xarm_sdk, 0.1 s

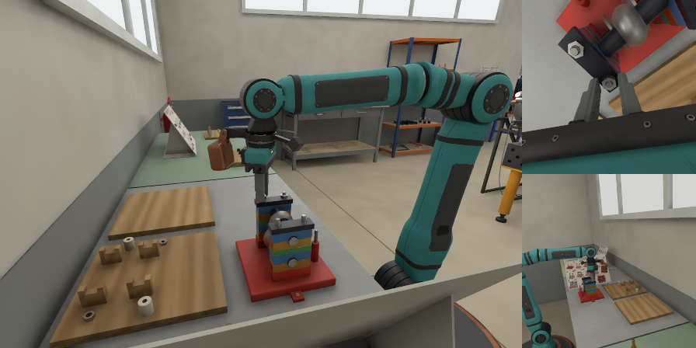R 518 -27 1016, 0 0 -100, 49 87 0, 25. Base. Camera 667 551 1282, -23 -91 -34, -97 25 -1
arm.set_servo_cartesian([517.6, -26.8, 1015.5, -179.9, -0.1, 150.8])
arm.set_gripper_position(194)
base.move(0.0, 0.0, 0.0)

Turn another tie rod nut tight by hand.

arm.set_servo_cartesian([517.3, -26.8, 1015.6, -179.9, -0.1, 184.3])
